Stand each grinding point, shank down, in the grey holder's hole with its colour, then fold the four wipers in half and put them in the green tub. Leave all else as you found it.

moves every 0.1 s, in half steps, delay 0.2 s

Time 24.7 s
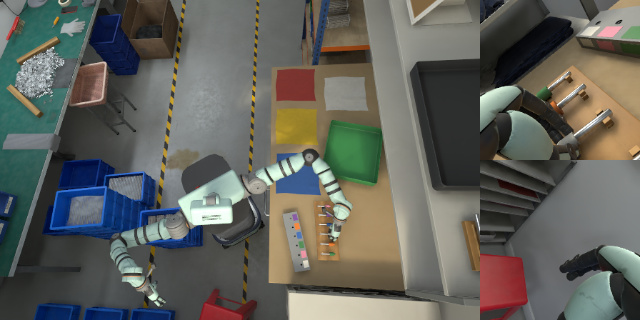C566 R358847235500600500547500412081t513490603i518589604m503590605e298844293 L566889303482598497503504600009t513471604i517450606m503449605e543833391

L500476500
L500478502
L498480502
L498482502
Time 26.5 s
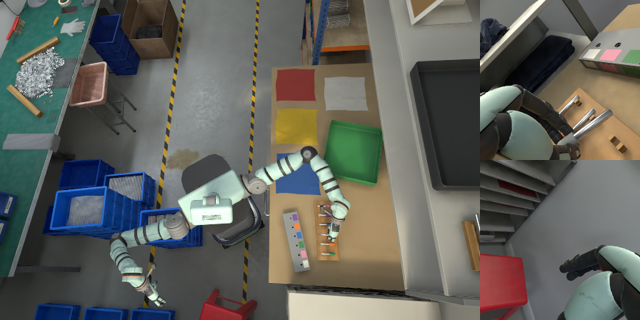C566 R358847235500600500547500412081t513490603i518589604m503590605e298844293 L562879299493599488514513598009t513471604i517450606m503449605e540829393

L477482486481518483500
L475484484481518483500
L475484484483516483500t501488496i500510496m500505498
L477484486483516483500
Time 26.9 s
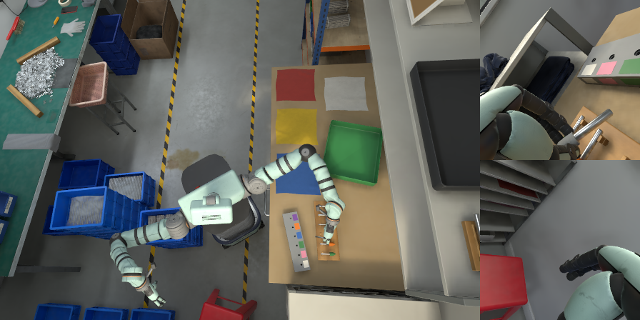C566 R358847235500600500547500412081t513490603i518589604m503590605e298844293 L558876295504597475530523593009t513471604i517450606m503449605e539827395

L477484486483518481500
L477486484483518481500
L477490484481516483500
L477492484481518483500
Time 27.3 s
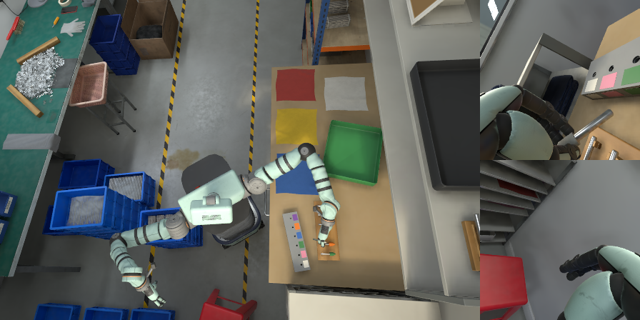C566 R358847235500600500547500412081t513490603i518589604m503590605e298844293 L553873291514591462545529584009t513471604i518450605m503449605e538826395

L479492486483518483500
L477492486483516483500
L477494486483516481500
L477494484483518481500
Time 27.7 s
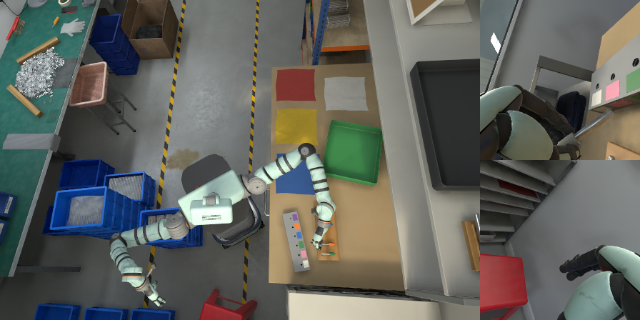C566 R358847235500600500547500412081t513490603i518589604m503590605e298844293 L548871287520583447560532573009t513471604i518450605m503449605e539827395

L479496484483518483500
L479496484483518483500
L477494486481516481500
L477494486481516481500
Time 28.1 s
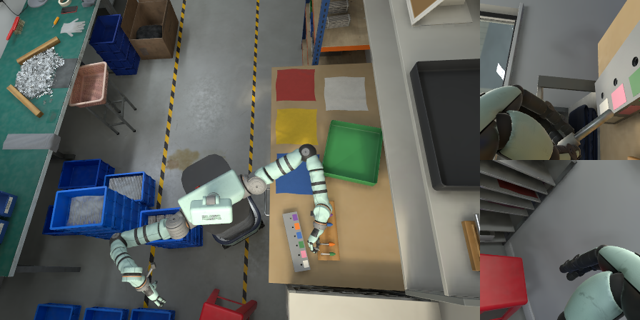C566 R358847235500600500547500412081t513490603i518589604m503590605e298844293 L543870283523572434573531560009t513471604i518450605m503449605e540829394

L479496484483518481500
L479496484483518483500
L479496484483518483500
L479496484483518481500
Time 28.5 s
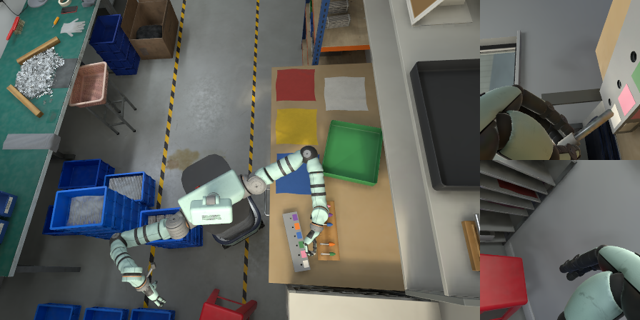C566 R358847235500600500547500412081t513490603i518589604m503590605e298844293 L539869278523559423585527546009t513471604i518450605m503449605e542831392

L479498484481516481500
L479502484481516481500
L479504484483516481500
L479504484483518483500
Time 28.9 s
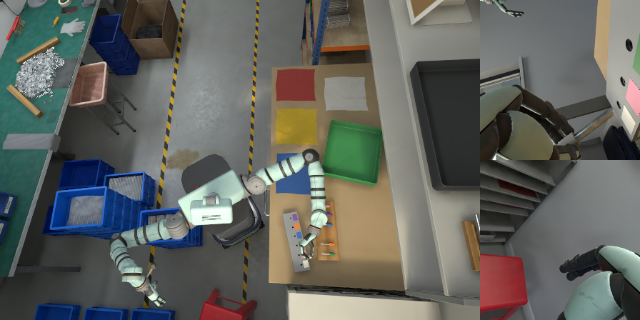C566 R358847235500600500547500412081t513490603i518589604m503590605e298844293 L534869274520545413593520531009t513471604i518450605m503449605e544834388

L481504485483518483500
L481506485483516481500
L481506487485514483500
L485504489487512485500
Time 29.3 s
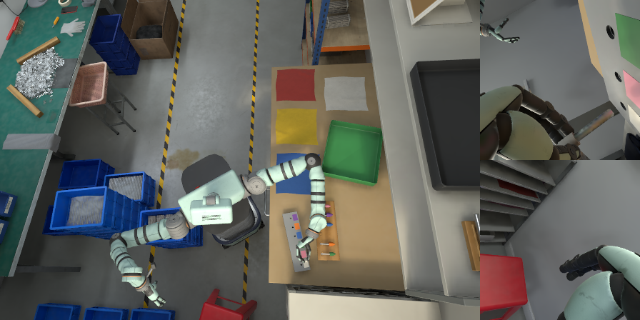C566 R358847235500600500547500412081t513490603i518589604m503590605e298844293 L529870270513531406598509516009t513471604i518450605m503449605e546838384

L488502493491510489500
L492500497494506496500
L498500500496502498500
L500498502
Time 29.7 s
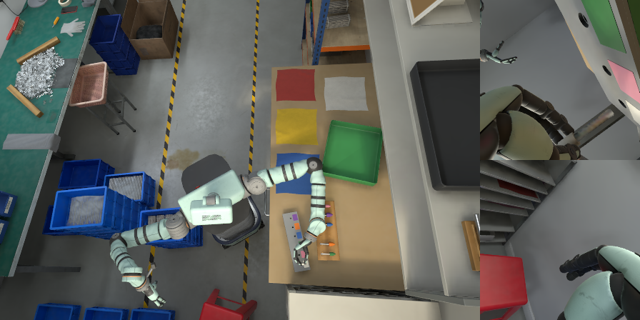C566 R358847235500600500547500412081t513490603i518589604m503590605e298844293 L526871267507521403600501507009t513471604i518450605m503449605e547841381

hold
hold
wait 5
L500500502
L500502502502500500500
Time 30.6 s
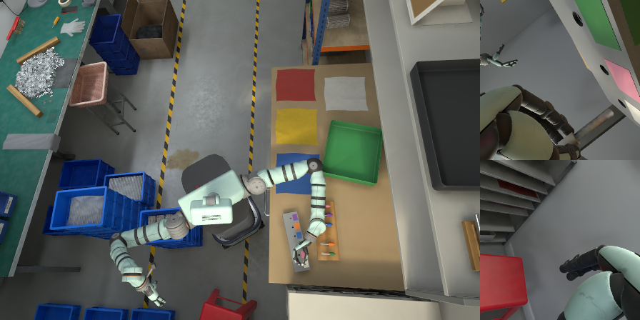C566 R358847235500600500547500412081t513490603i518589604m503590605e298844293 L526871267507520402600500507009t513471604i518450605m503449605e547841381

L500504502504498500500
L498504500
L498504500502498500500t502488496m501505497
L498504500
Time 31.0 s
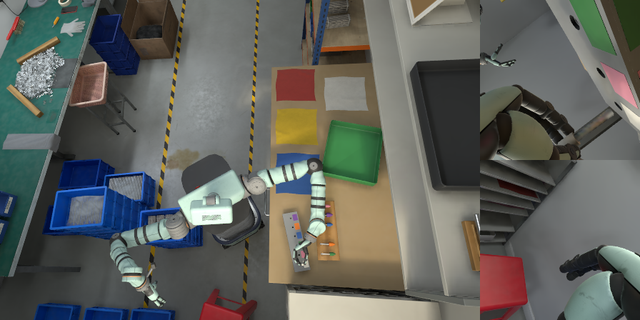C566 R358847235500600500547500412081t513490603i518589604m503590605e298844293 L526873267508522403600500508009t513471604i518450605m503449605e547842381

L498504500
L500504502
L500502502
L500502502
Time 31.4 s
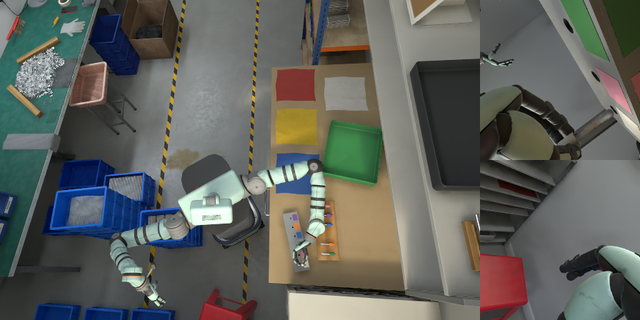C566 R358847235500600500547500412081t513490603i518589604m503590605e298844293 L526874266508523403600500508009t513472604i518451605m504450604e548842380

L500502502
L498502502e500498496
L498502502
L500504504
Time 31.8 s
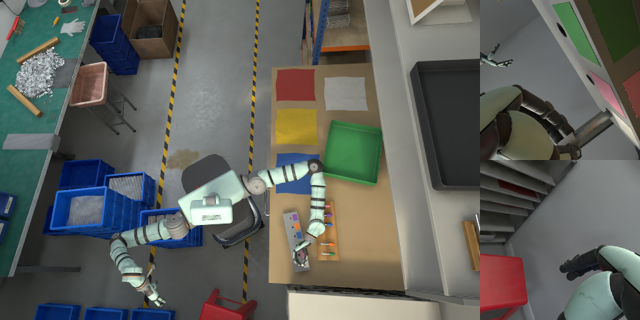C566 R358847235500600500547500412081t513490603i518589604m503590605e298844293 L526876266508523403600500508009t514472604i518451605m504450604e548842380

L500504504502500500500
L500504502
L500504502
L498504502
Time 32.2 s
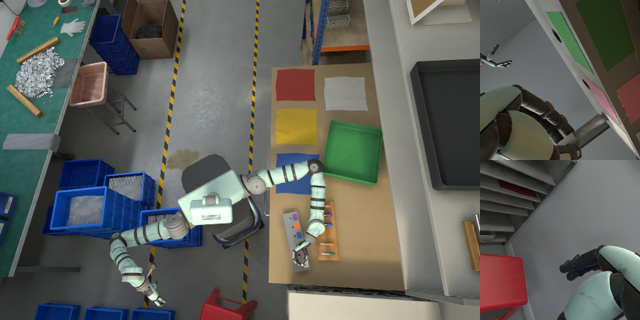C566 R358847235500600500547500412081t513490603i518589604m503590605e298844294 L526877266508523403600500508009t514472604i518451605m504450604e548843380

L498504502
L500506502
L500506502
L498504502
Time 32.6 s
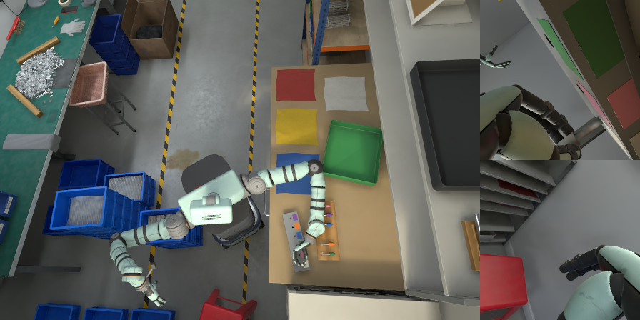C566 R358847235500600500547500412081t513490603i518589604m503590605e298844294 L526879266508523403600500508009t514472604i518451605m504450604e548843379

L498504502
L500502502
L500500502
hold
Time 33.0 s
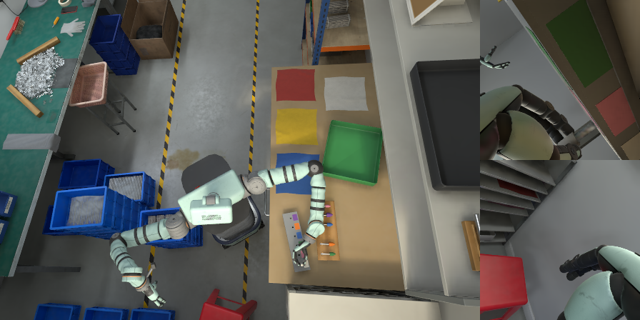C566 R358847235500600500547500412081t513490603i518589604m503590605e298844294 L526880266508523403600500508009t513472604i518451605m504450604e548844379

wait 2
L500500502
L500502502
hold
L502504502
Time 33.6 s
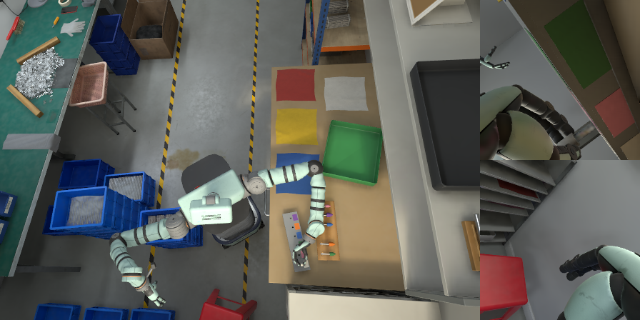C566 R358847235500600500547500412081t513490603i518589604m503590605e298844294 L526880266508523403600500508009t513472604i518451605m504450604e548844379

hold
L500504502
L500506502t504487496i499509497m500503499
L502506502
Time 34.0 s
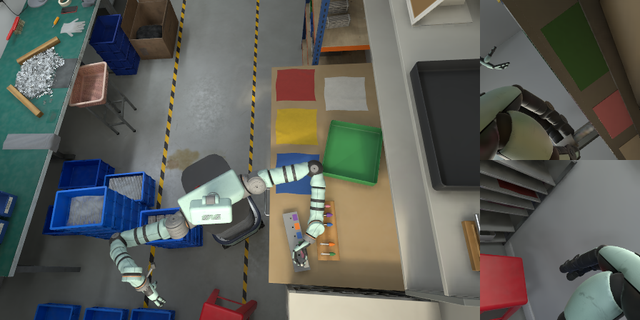C566 R358847235500600500547500412081t513490603i518589604m503590605e298844293 L526881266508523403600500508009t512472604i518451605m504450604e548845379

L500498502
L500496500
hold
hold
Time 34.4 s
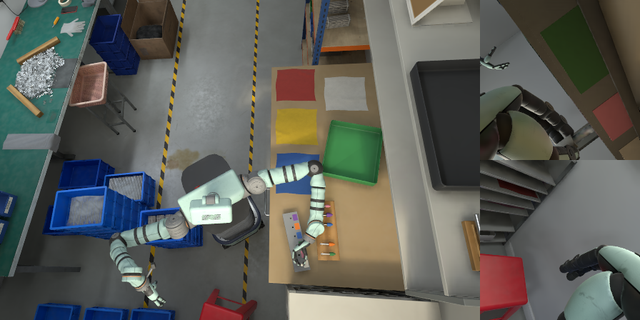C566 R358847235500600500547500412081t513490603i518589604m503590605e298844293 L526881266508523403600500508009t511472604i518451605m504450604e548845379

Lt506487496
hold
Lt504490498i499506498m500503499
L502500502t501497500i500502500m500501500
Lt500501500i500499500m500499500
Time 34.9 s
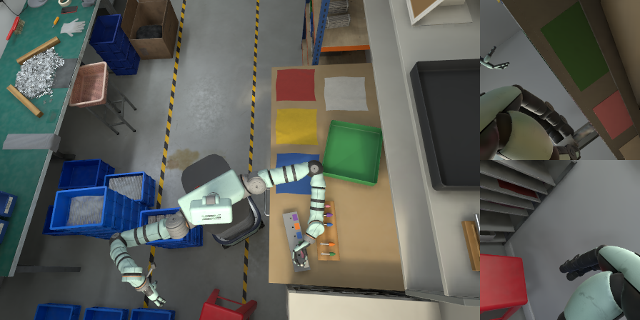C566 R358847235500600500547500412081t513490603i518589604m503590605e298844293 L526881266508523403600500508009t512472604i518451605m504450604e548845379

L500498502i500499500m500498500
Lt500502500i500498500m500498500
Lt500502500i500498500m500497500
Lt500506499i500493499m500494500
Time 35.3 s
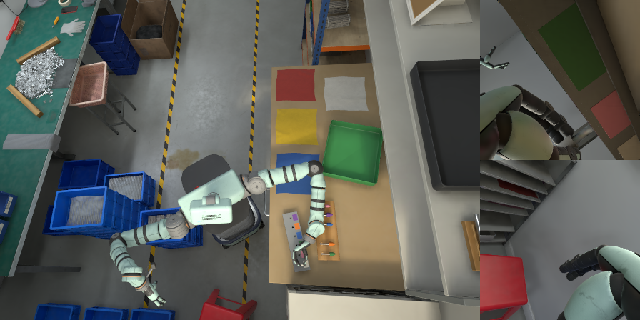C566 R358847235500600500547500412081t513490603i518589604m503590605e298844293 L526881266508523403600500508013t512474605i517449605m504448604e548845379

Lt501506500i500492500m500494501
hold
hold
Lm500499500
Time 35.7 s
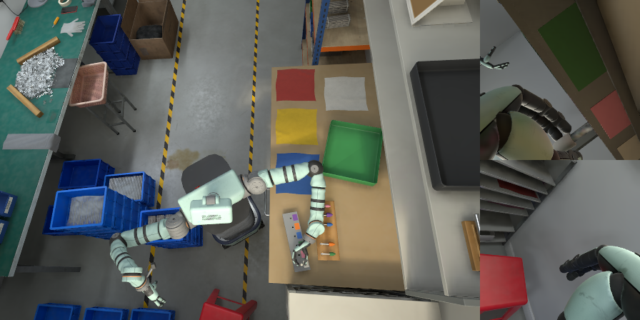C566 R358847235500600500547500412081t513490603i518589604m503590605e298844294 L526881266508523403600500508025t512479604i517442605m504442605e548845379

Lt500501500
hold
hold
hold
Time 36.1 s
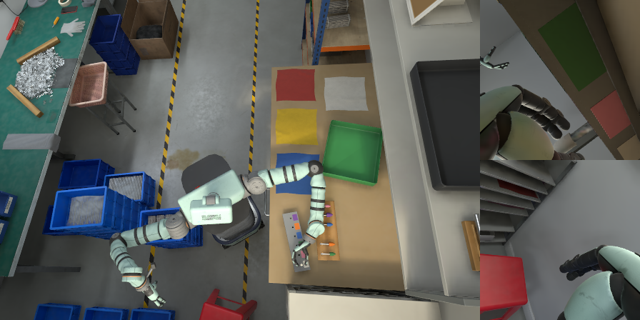C566 R358847235500600500547500412081t513490603i518589604m503590605e298844294 L526881266508523403600500508028t512481605i517440605m504441605e548845379

hold
hold
hold
hold
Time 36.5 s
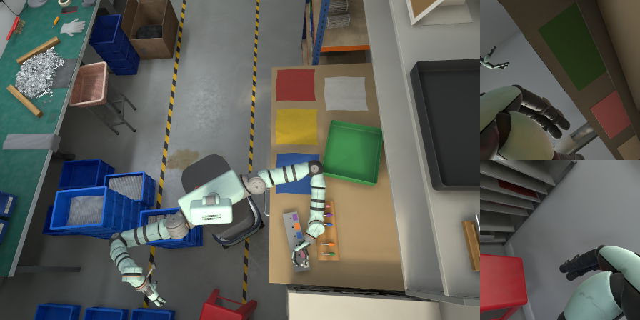C566 R358847235500600500547500412081t513490603i518589604m503590605e298844294 L526881266508523403600500508028t512481605i517440605m504441605e548845379

hold
hold
hold
hold
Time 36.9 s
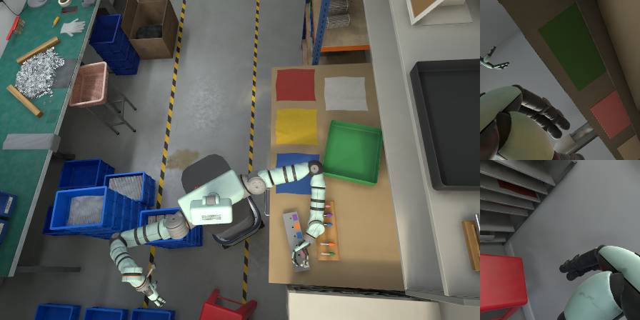C566 R358847235500600500547500412081t513490603i518589604m503590605e298844294 L526881266508523403600500508028t512481605i517440605m504441605e548845379

L499494508
L499488516
L496478524
L498468532500498502500
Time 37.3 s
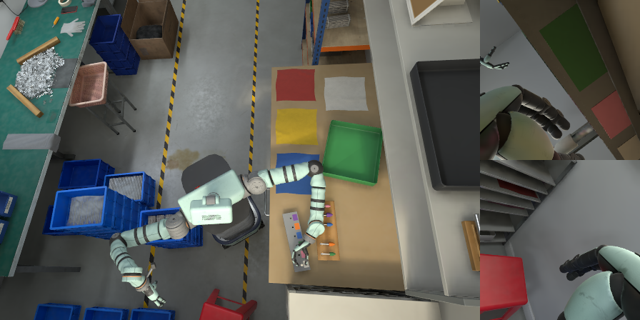C566 R358847235500600500547500412081t513490603i518589604m503590605e298844294 L526880267508523403600500509028t512481605i517440605m504441605e548843381

L501466536504494506500
L509468537509492511500t500499500i500501500
L515476537513488515500
L517484537515484517500m500501500
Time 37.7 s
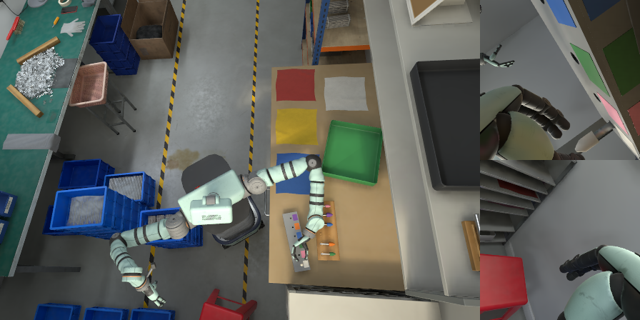C566 R358847235500600500547500412081t513490603i518589604m503590605e298844294 L527874274511526404599503512028t512481605i517440605m504441605e545836388

L521488538517482519500
L521488538517482519500
L521488538517482519500
L519488537517484519500t500498500i500501500
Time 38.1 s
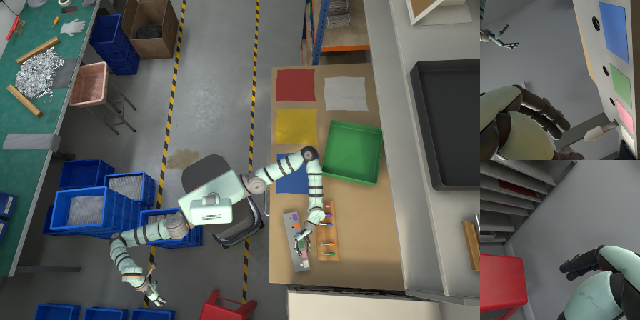C566 R358847235500600500547500412081t513490603i518589604m503590605e298844293 L531872282518539410596514525026t513480605i517441605m504441605e539828395

L519488537517484519500t500499500
L521490538517482519500
L521494538517482519500
L521498538519482519500
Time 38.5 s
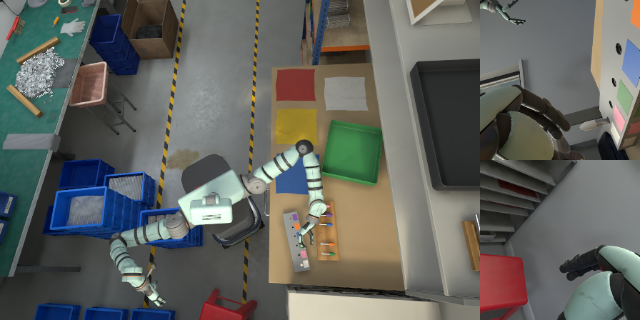C566 R358847235500600500547500412081t513490603i518589604m503590605e298844293 L536870291522554419588524540025t513479605i517442605m504442605e533821400

L521500538519482519500
L521502538517484517500
L523502538517484517500
L523502538517482519500
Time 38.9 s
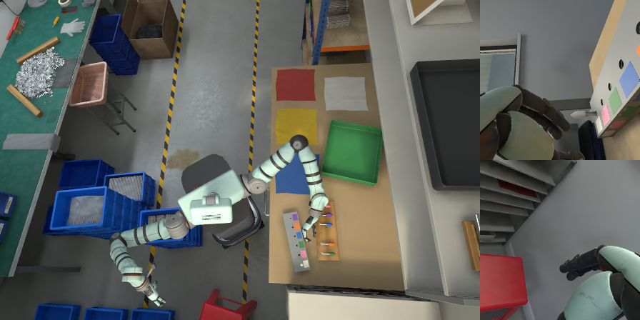C566 R358847235500600500547500412081t513490603i518589604m503590605e298844293 L541871299524568430578530555025t513479605i517442605m504442605e527814403

L522504536517482519500
L522504536517482519500
L523502538519482519500
L523504538519482519500
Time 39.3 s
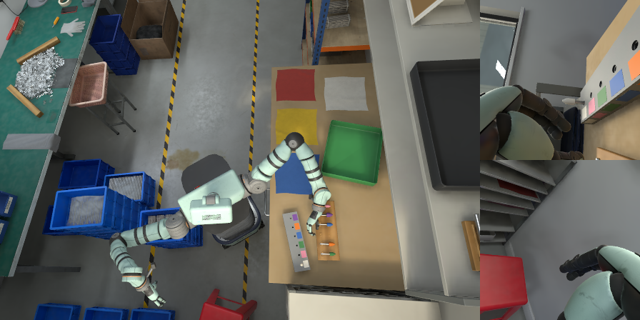C566 R358847235500600500547500412081t513490603i518589604m503590605e298844293 L546872307521579443565532569025t513479605i517442605m504442605e522808402

L523504538517482517500
L523504538517482519500e491486489
L522504536517482519500
L523504538517484519500
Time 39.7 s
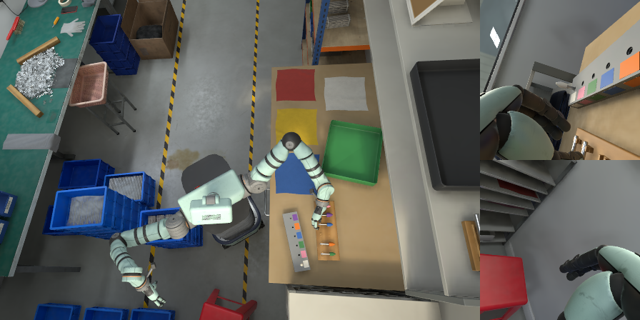C566 R358847235500600500547500412081t513490603i518589604m503590605e298844293 L552874316516589457550530581025t513479605i517442605m504442605e519803400

L523502538517484519500e499490484
L524504536519482517500e503496492
L524506536519482517500e504500494
L523508538517482519500e509504493
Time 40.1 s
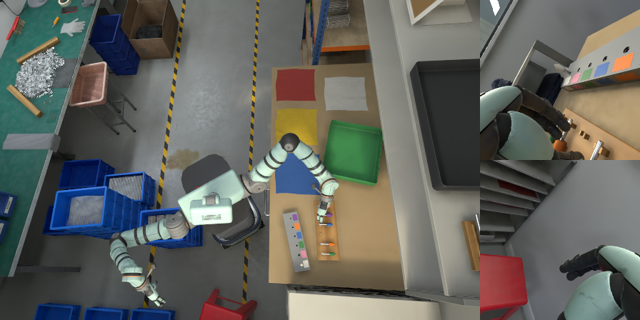C566 R358847235500600500547500412081t513490603i518589604m503590605e298844293 L557876324506595471534525591025t513479605i517442605m504442605e518801397

L523512538517482519500e511504487
L523518538519482519500
L523524538519482517500
L524526534517484517500
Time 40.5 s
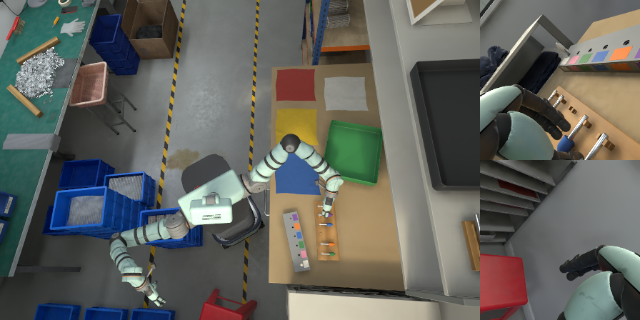C566 R358847235500600500547500412081t513490603i518589604m503590605e298844293 L562879333495599484518516597025t513479605i517442605m504442605e520801395

L518526527513486515500
L513526521509490509500
L507520515506494504500
L501512508502498502500
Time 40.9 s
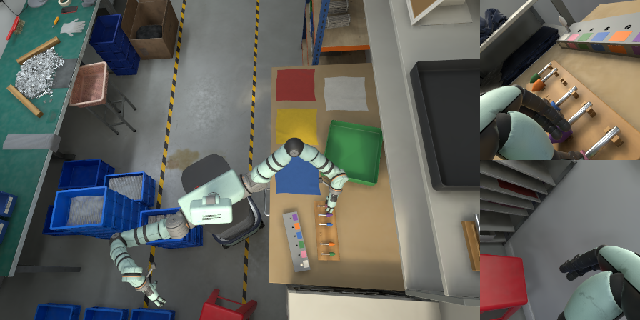C566 R358847235500600500547500412081t513490603i518589604m503590605e298844293 L566885339484599494505506600025t513479605i517442605m504442605e524804392

L500506502
hold
hold
L498496502
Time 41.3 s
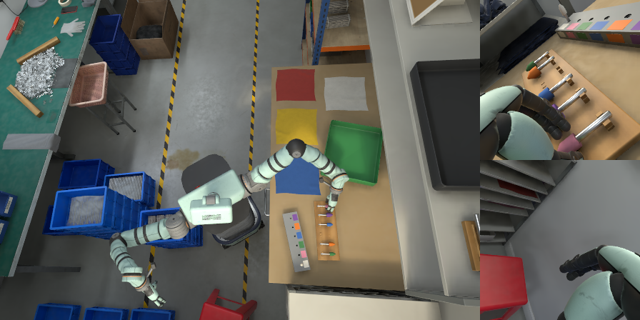C566 R358847235500600500547500412081t513490603i518589604m503590605e298844293 L567888341482598496503505600025t513479605i517442605m504442605e525805391

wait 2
L498498500i500501500m500501500
L498500498
L498502498502500500500
hold
L498500500
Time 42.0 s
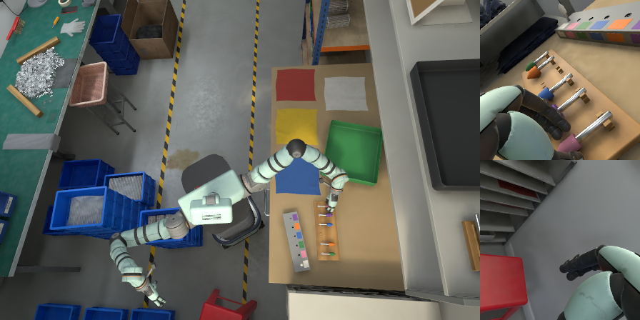C566 R358847235500600500547500412081t513490603i518589604m503590605e298844293 L567889340482598496503505600024t513479605i517443605m504442605e525805391

L498500500
L500500502
L500502502
hold
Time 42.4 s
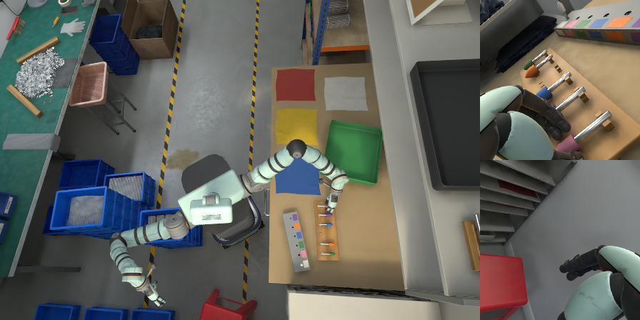C566 R358847235500600500547500412081t513490603i518589604m503590605e298844293 L567889340482598497503504600024t513479605i517443605m504443605e525805391

L498500502
Lt500497500i500503500m500503500
Lt500495500i500505500m500505500
Lt500495500i500506500
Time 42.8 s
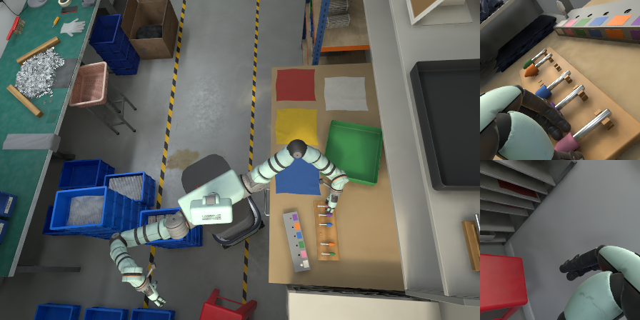C566 R358847235500600500547500412081t513490603i518589604m503590605e298844293 L567890340482598497503504600024t513479605i517443605m504443605e526805391

Lt500495500i500506500m500505500
L500498502t500495500i500506500m500505500
Lt500500499i500501500m500505500
Lt500496499i500503499m500500499
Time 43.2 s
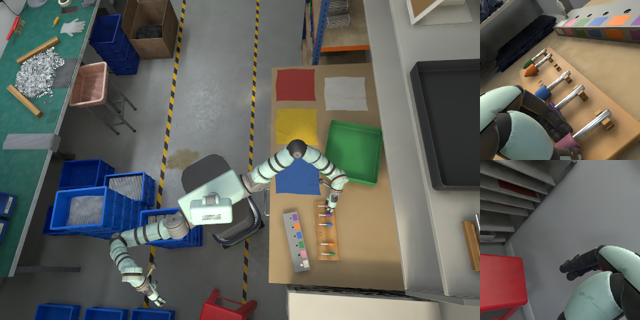C566 R358847235500600500547500412081t513490603i518589604m503590605e298844293 L567890340482598497503504600014t513475605i517449606m504448605e526805391

Lt501490497i500506498m500501499
Lt501484496i500509497m500502499
Lt501484495i500510496m500504499
Li499510496
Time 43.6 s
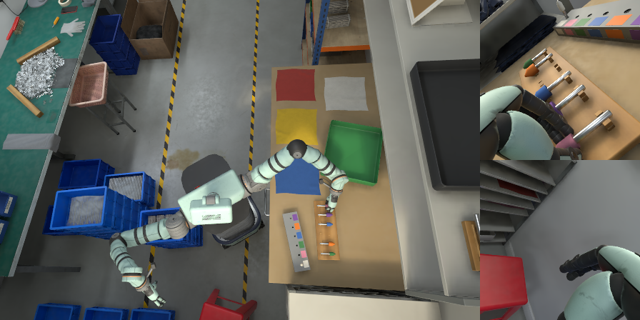C566 R358847235500600500547500412081t513490603i518589604m503590605e298844293 L567890340482598497503504600012t513474605i518450606m504449605e526806391

hold
Lm500504498
hold
hold
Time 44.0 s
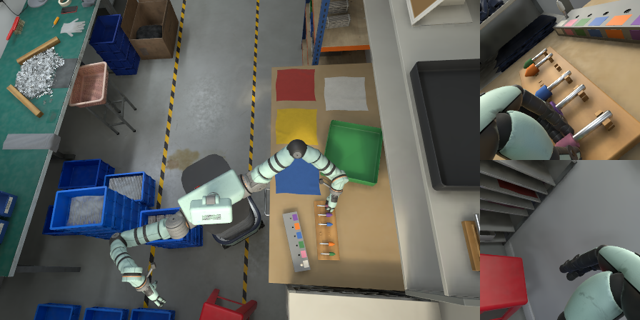C566 R358847235500600500547500412081t513490603i518589604m503590605e298844293 L567890340482598497503504600011t513473605i517450606m503449605e526806391

L498492502
L498484502
L498472500498500500500
L496462498496502498500
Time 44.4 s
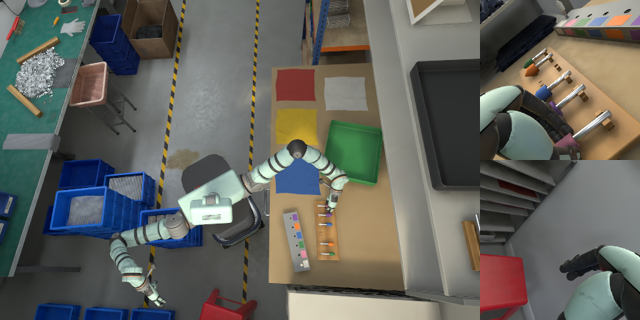C566 R358847235500600500547500412081t513490603i518589604m503590605e298844293 L567889340482598497503504600011t512473605i517450606m503449605e525805391

L489464489493506491500
L483468481489512487500
L478474474485516485500
L474478470483516481500
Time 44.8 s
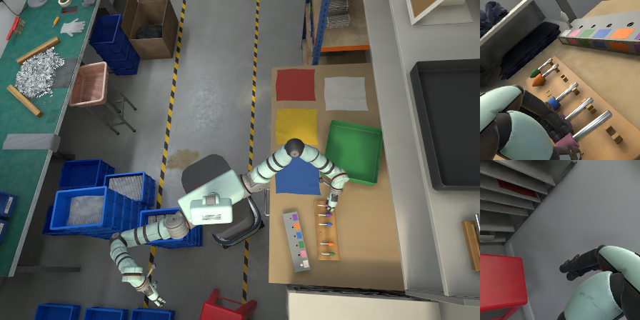C566 R358847235500600500547500412081t513490603i518589604m503590605e298844293 L565882338487599493507508599011t512473605i517450606m503449605e521802392

L472480470481518481500
L472480470481518481500
L474482470481518481500
L474482470481518481500
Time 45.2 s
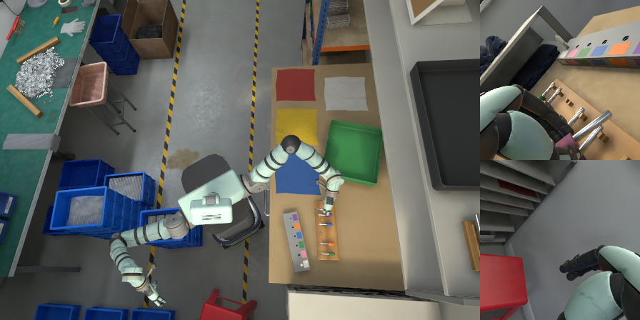C566 R358847235500600500547500412081t513490603i518589604m503590605e298844293 L560878330499598481522518596011t512473605i517450606m503449605e518801397

L474482468481518481500
L474482468483518481500
L474482470483518481500
L472484470481518481500
